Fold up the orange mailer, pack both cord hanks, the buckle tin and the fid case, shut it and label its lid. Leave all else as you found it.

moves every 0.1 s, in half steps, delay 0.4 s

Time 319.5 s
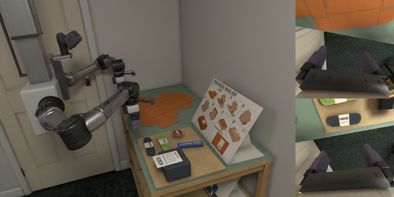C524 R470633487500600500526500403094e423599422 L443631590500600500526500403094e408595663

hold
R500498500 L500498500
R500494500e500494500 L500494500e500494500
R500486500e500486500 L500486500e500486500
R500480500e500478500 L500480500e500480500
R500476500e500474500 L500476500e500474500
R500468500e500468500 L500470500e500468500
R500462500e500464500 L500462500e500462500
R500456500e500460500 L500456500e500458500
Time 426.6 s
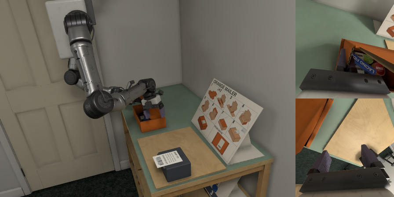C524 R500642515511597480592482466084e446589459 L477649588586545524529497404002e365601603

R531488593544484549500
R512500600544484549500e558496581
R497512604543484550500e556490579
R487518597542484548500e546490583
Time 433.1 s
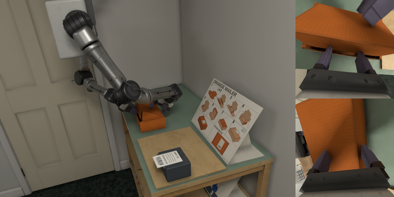C524 R499654556442576530581555518084e464595492 L466654559569571515522500402065e379606611

R493512498506500476500 L488468524493500539460e497500503
R496508500504500483500 L504474528490500547500e519504499
L512482527489500549460e534504489
L523496521489500551500e552506478
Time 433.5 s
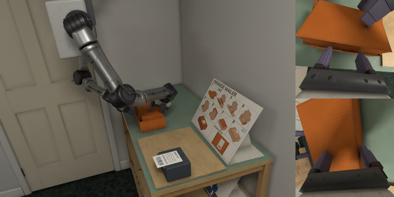C524 R498656556457584534590539520080e459596486 L461652559567573515522500402065e374605611

L530510518491500548500e567504474
L535516514490500547500
L533516513491500540500
L520510507494500524500
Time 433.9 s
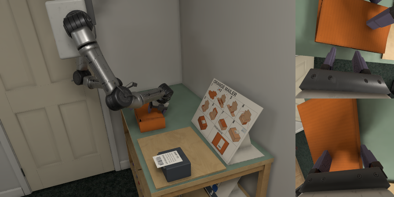C524 R497657556464586536593530520080e457597484 L462647565537592508522500402038e381606609

L505504502
hold
hold
R511476485498502490500 L500512500500502506500
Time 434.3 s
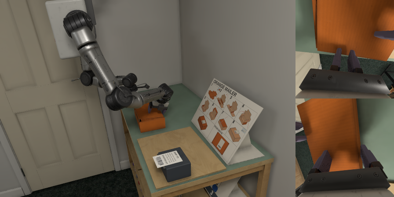C524 R497657556464586536593530520080e457597484 L469650568507600501522500402020e394606605

R523452466498502477500 L501524502500504511500
R529444440497502469500 L502526499498502507500
R520450422498504467500 L500526500
R511460410498504467500 L498526501
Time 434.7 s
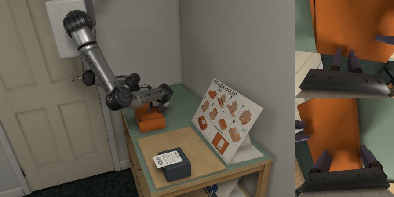C524 R498656556465587536593529520080e457596482 L469651569504600501521500402020e395606605

R508468403497504469460 L500522500
R506474404497504469460 L500514500
R503478401498504467460 L501502502
R496486399498504467500e441448418 L503480501
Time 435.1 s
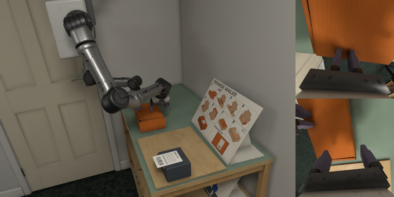C524 R503644541487593534598507517080e452590464 L470657569500600500520500402020e396606605

R490496399497504469460e437446425 L507456502
R484504401497504469467e436442432 L520450503
R484506401496504467500e437440441 L536456504
R481508400496504467500e436442449 L547466506
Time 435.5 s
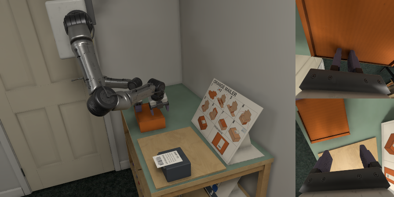C524 R504639519512594533597483514068e441579444 L470658569500600500520500402020e397606605

R482508402496504467500e434448461 L554476507e557494510
R480508403499504468500e430458473 L557482508e567494524
R480508403499504468500 L559484510e562492517
R480508401496504467500 L552486506e557490515
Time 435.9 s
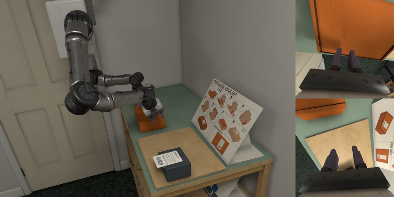C524 R501639497535589530591460512032e427566431 L475648570500600500520500402020e403605604

R480508401496504467500 L543486505e550488519
R480508401496504467500 L526492505e531492514
R480506401496504467500
R478506402497504469500
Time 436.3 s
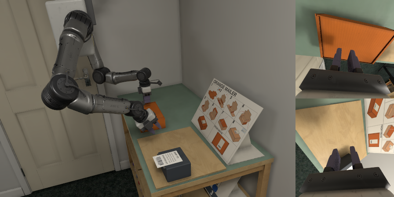C524 R497641476556578527579439511030e411559427 L488644571500600500520500402020e416603608

R479506405497506469500
R484504418498506473500 L501500502
R486504435498504477500
R492502462
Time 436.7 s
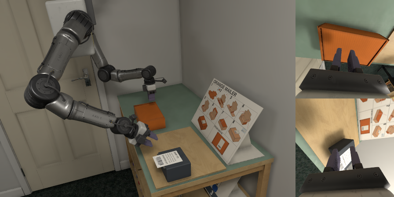C524 R492642453574562524562422511030e397559430 L492642572500600500520500402020e420602610

hold
hold
hold
hold
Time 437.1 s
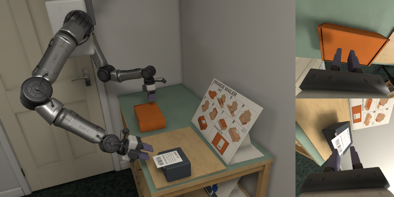C524 R488643437585548521546412511030e392562434 L492642572500600500520500402020e420602610

hold
R506522500505498474500
R509542501511498451500
R510550509514498446500
R518542508513498450500
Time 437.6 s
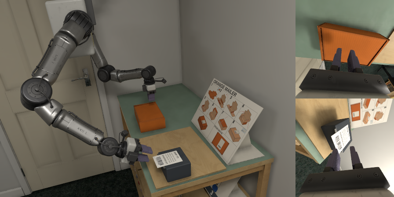C524 R488643437586547521546412511030e392563434 L492642572500600500520500402020e420602610

R533528509510498464500
R541518512505500479470
R529510508
R510504503501500497500
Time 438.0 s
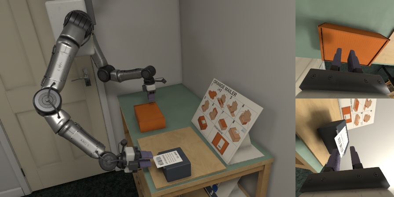C524 R490652437596515525515401503030e402584449 L492643572500600500520500402020e420602610

R497500499500500500500
hold
R500500500
hold
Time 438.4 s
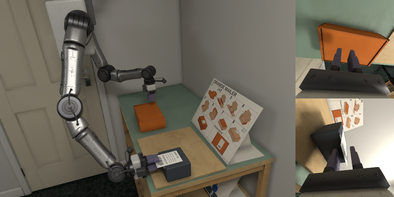C524 R497655439597500526500400500023e411590454 L493642572500600500520500402020e420602610

Re507494489
Re510488481
Re511486479
Re514486480
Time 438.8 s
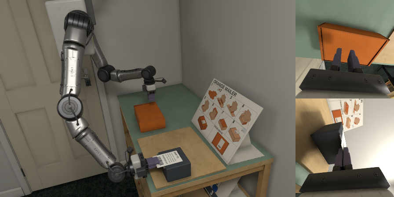C524 R497655439597500526500400500000e411590454 L492642572500600500520500402020e420602610

R491494499501500502500e495480476
R464476496500500506500e454462462
R441460507499500509500
R442456539498500507500
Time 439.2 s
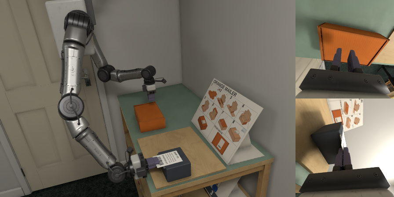C524 R497655439597500525500400500000e413587450 L492642572500600500520500402020e420602610

R460460575498500505500
R477470597
R486476604501502502500
R491480606
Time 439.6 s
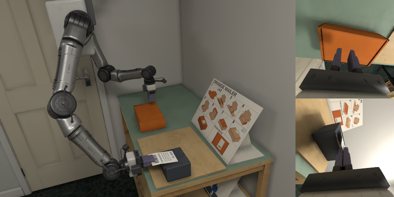C524 R488649440597505525505400501000e399577443 L492643572500600500520500402020e420603610

R491486606500500500500e459516543
R491492606499500503500e465520548
R492496608e467526560
R492500608e470530567
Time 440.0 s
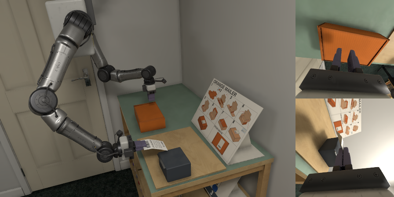C524 R483642462597508524508400501000e384577450 L492642572500600500520500402020e420603610

R492504608501502502500e474530572
R491504606
R492504608499500503500
R494502607499500503500
